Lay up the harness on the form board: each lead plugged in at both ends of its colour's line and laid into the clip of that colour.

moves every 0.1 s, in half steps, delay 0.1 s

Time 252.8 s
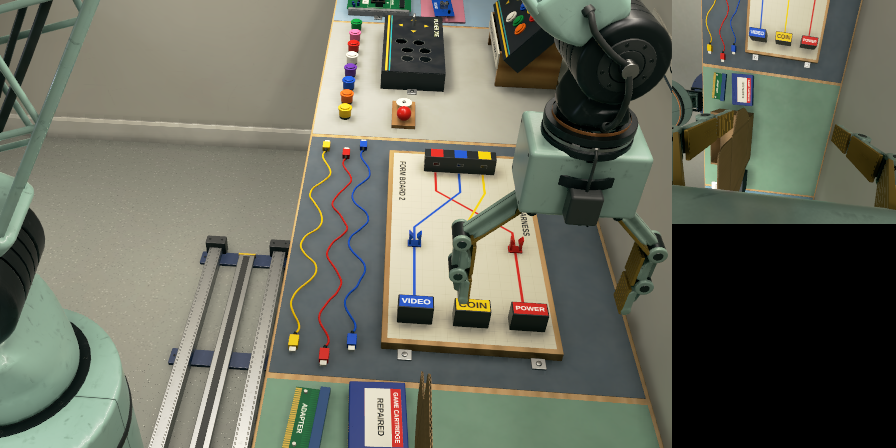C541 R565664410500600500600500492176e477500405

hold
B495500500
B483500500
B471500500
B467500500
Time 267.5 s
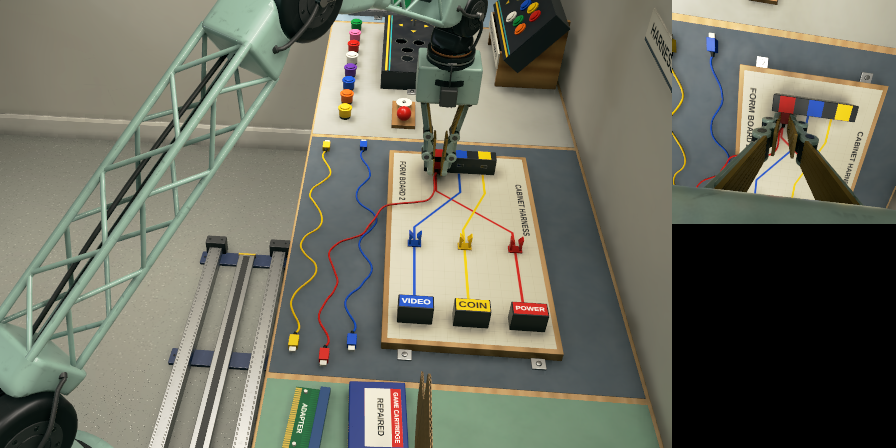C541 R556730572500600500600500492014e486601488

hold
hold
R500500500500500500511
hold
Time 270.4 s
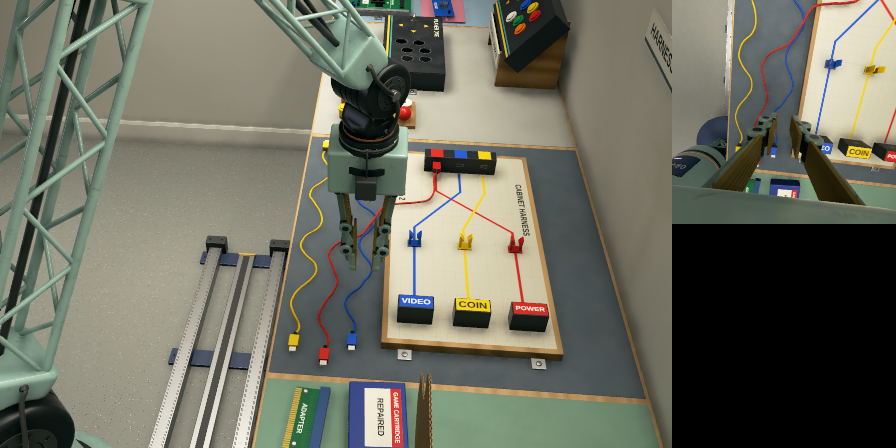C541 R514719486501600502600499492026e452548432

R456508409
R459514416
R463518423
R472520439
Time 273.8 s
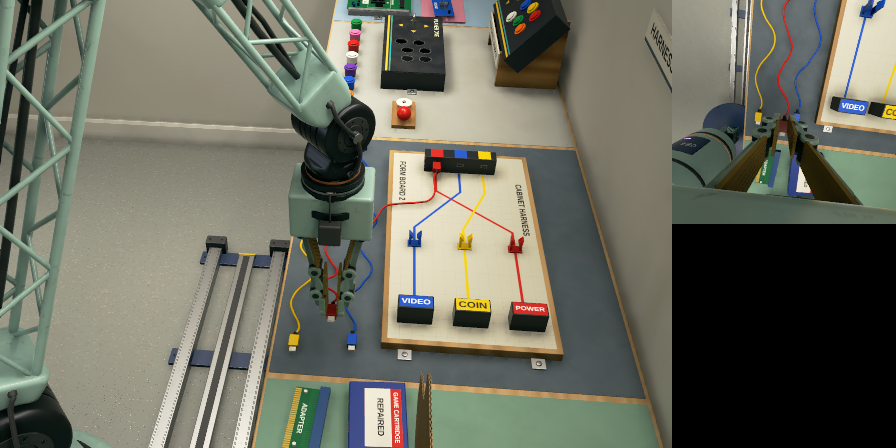C541 R503719466500600500600500492014e444543422

R548492599
R549496597
R549496597
R549496597
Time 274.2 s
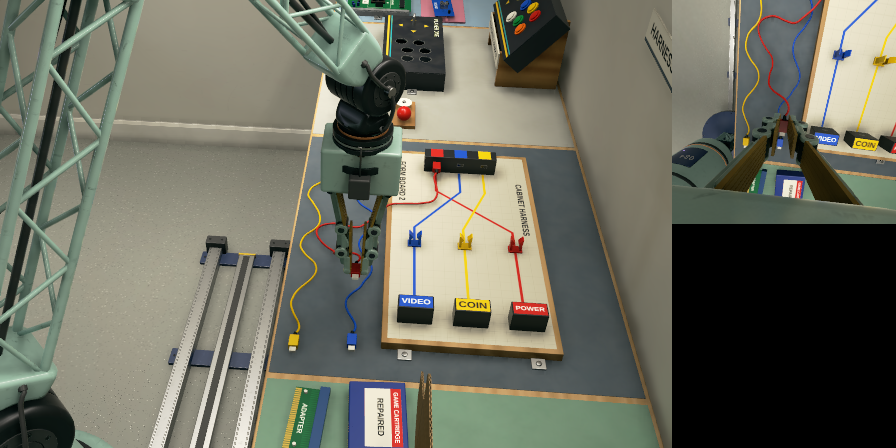C541 R513717487499600498600501492014e452548433

R548498599
R549498597
R556498592
R568498581
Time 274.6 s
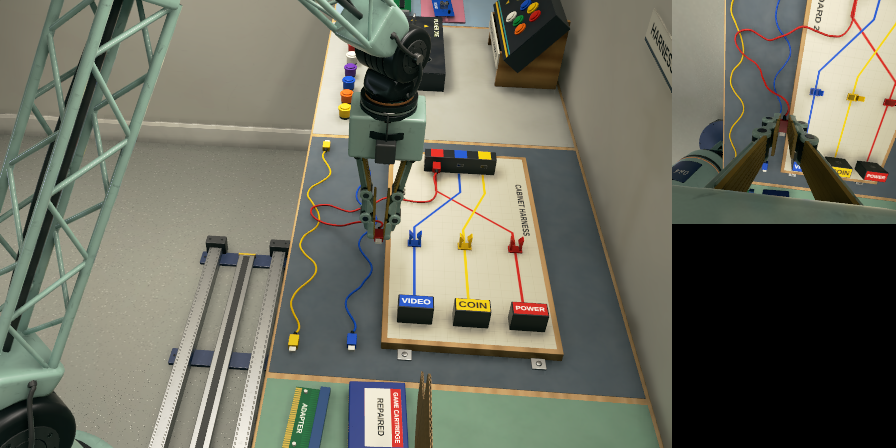C541 R524716508499600498600501492014e459556446

R584502565
R597506543
R604510521
R609510507
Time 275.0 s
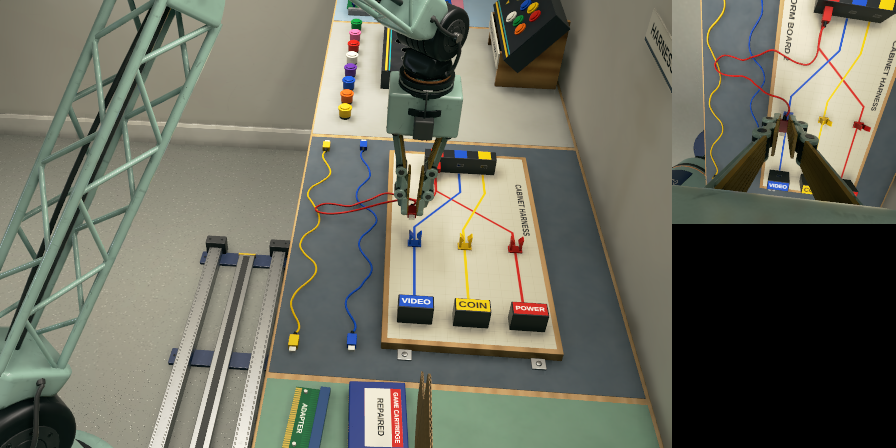C541 R541715522498600498600501492014e471566456

R608510499
R606514488
R601518473
R586520460
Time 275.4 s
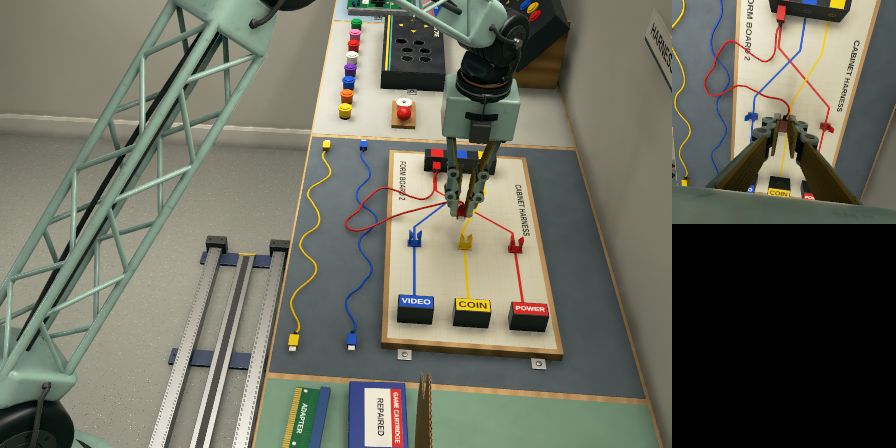C541 R564717522498600500600502492014e486576457

R567522452
R546520451
R530514460
R515506479
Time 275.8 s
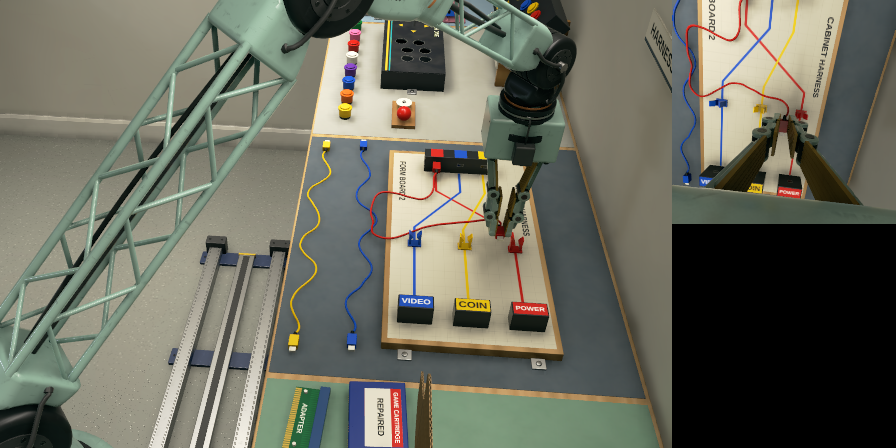C541 R580722513499600501600501492014e495581453

hold
hold
R498500499
R504502498
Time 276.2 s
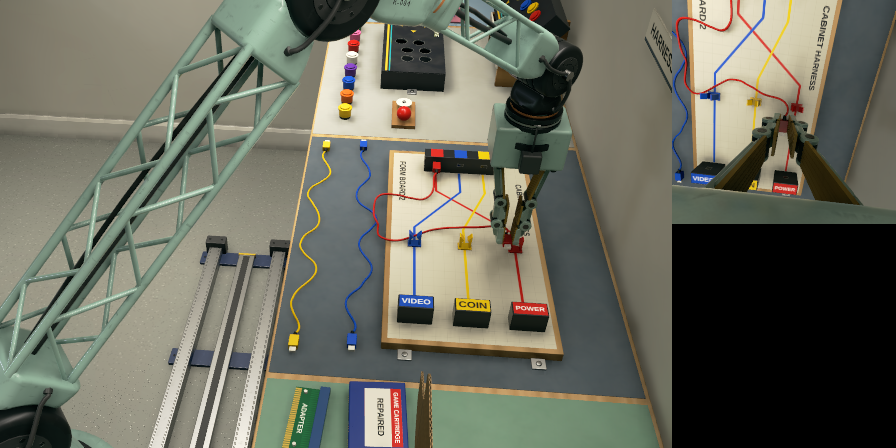C541 R581723510500600500600500492014e496581452

R519510496
R534522497
R529534500
R514538505
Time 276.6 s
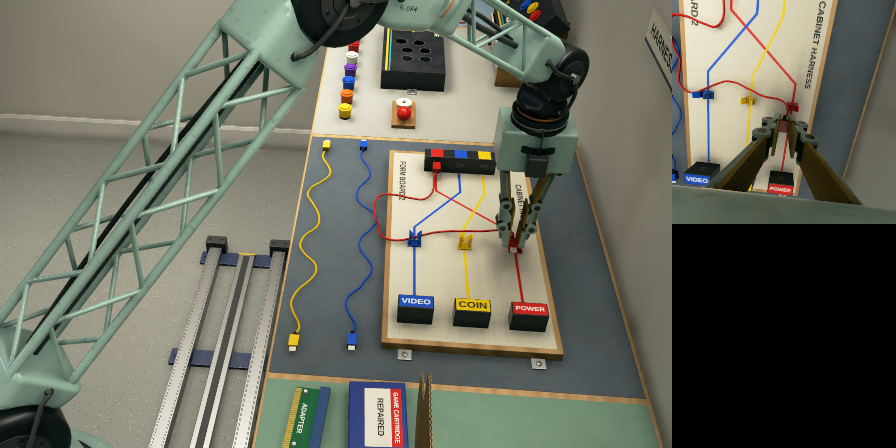C541 R585725510500600500600500492014e499584453

R504534505
R500528500
R494518484
R491506467
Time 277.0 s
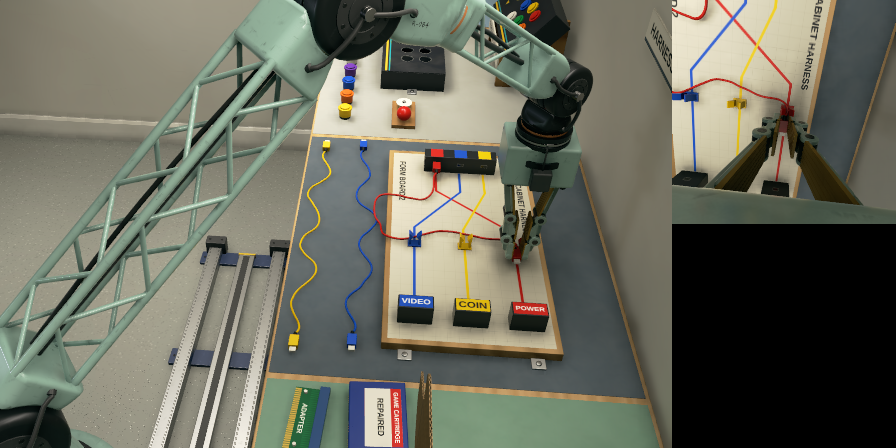C541 R587732510500600500600500492014e502588455

R488496450
R487498438
R492494431
R496492432
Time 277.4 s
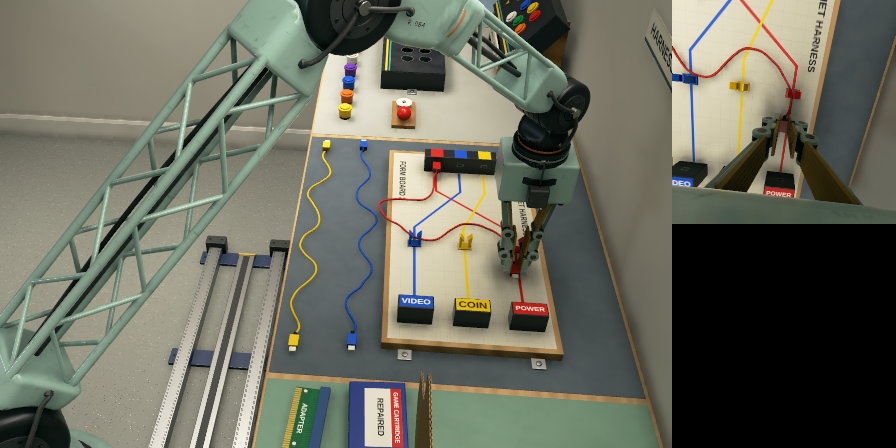C541 R585733500501600501600499492014e500583449

R501490435
R504488442
R506488453
R507488466
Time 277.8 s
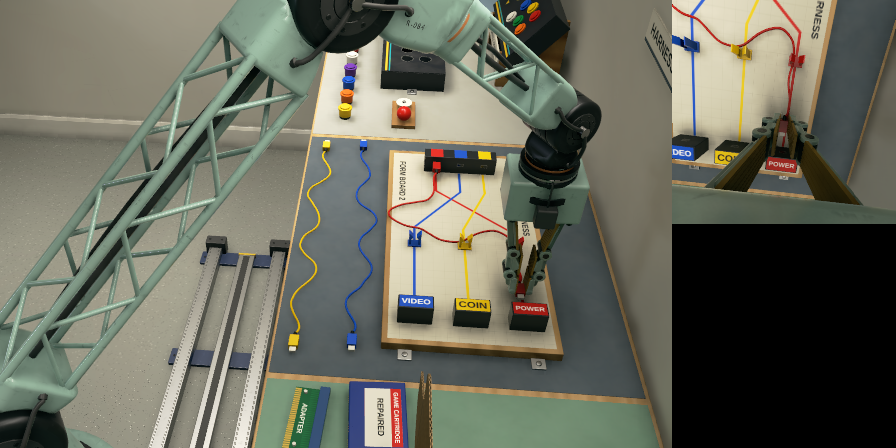C541 R585731486500600501600500492014e499578440

R504494481
hold
hold
hold
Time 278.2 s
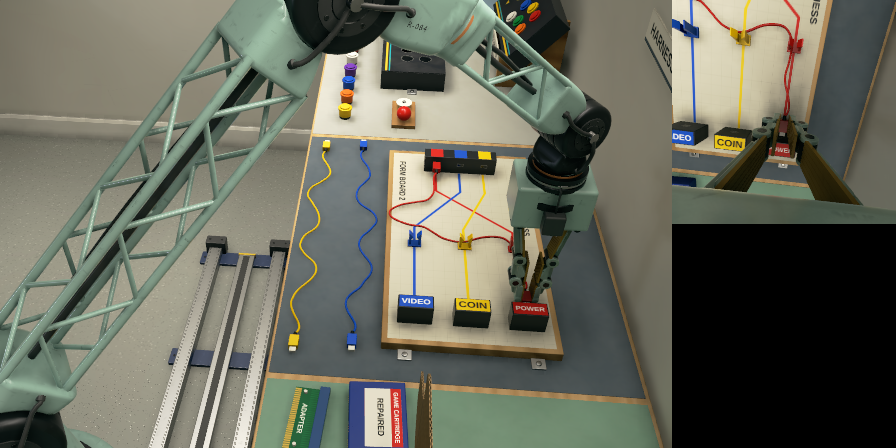C541 R586730481500600501600500492014e499577437

R501500496
R501500488
R499500484
R497500486
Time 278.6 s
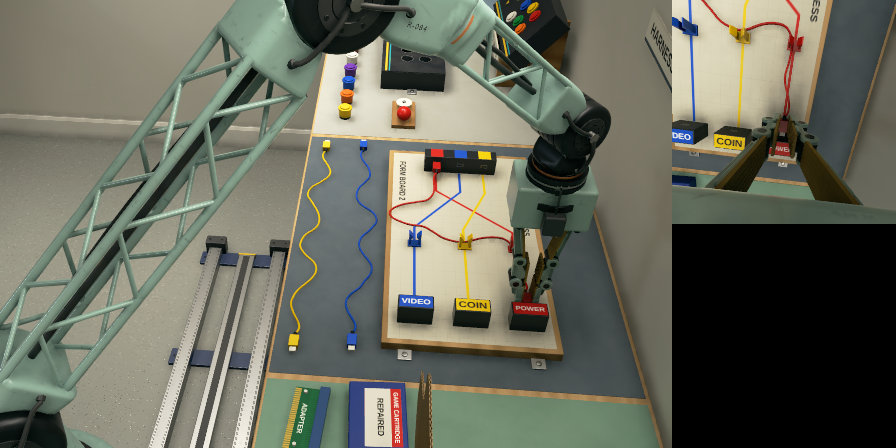C541 R586730480500600500600500492014e499577437

R497500486
R498500482
R498500479
R499500477
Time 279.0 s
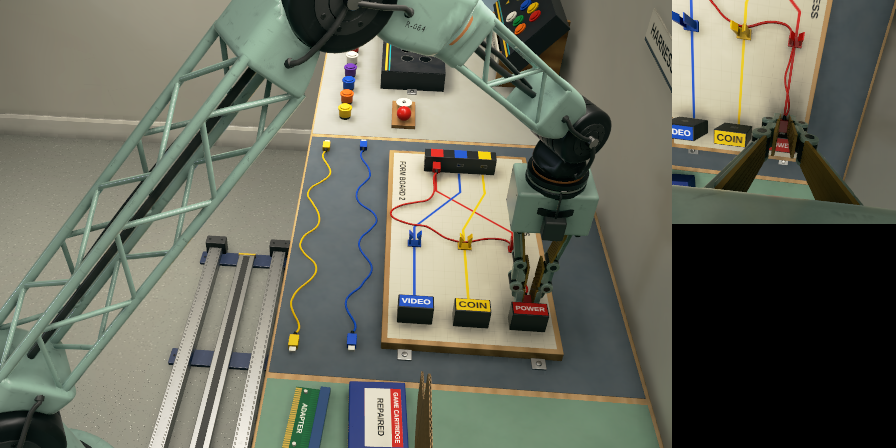C541 R585730478501600502600500492014e499576435

R498502479
hold
hold
R499500497
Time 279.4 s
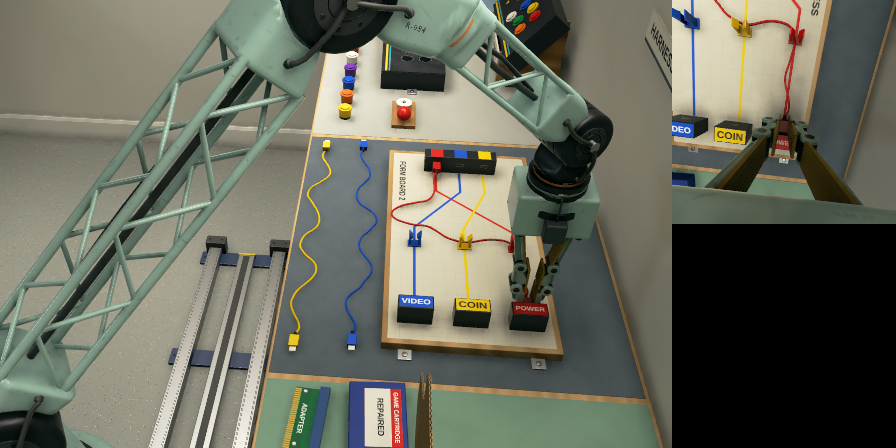C541 R585730477500600502600500492014e499575435

R500500507
R502500508
R502500504
hold
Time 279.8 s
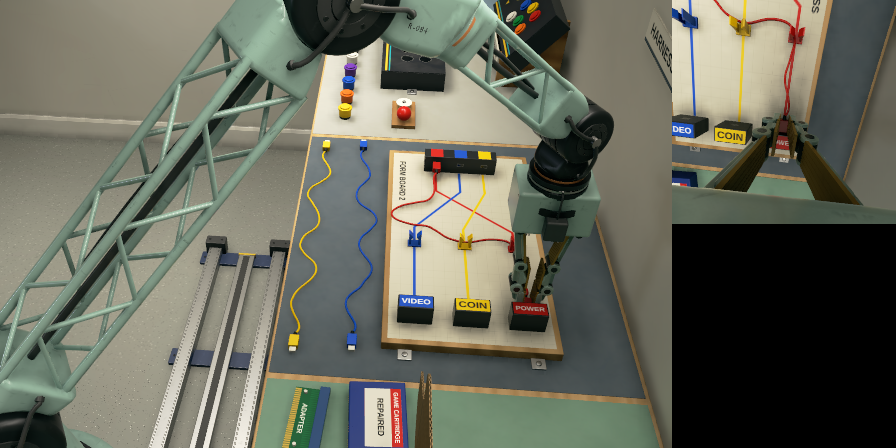C541 R585730477499600499600501492014e499576436

hold
R500500500499500502500 B500500500
hold
hold
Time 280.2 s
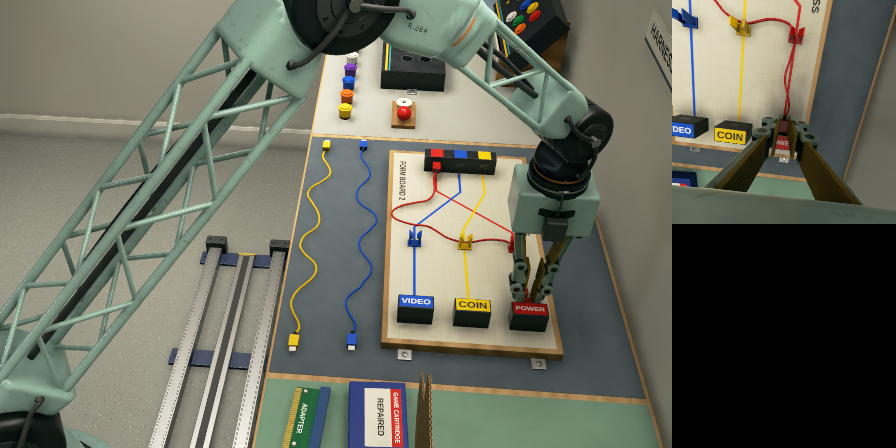C541 R585730477499600500600501492014e499576436

hold
R500500500501500498511
hold
hold
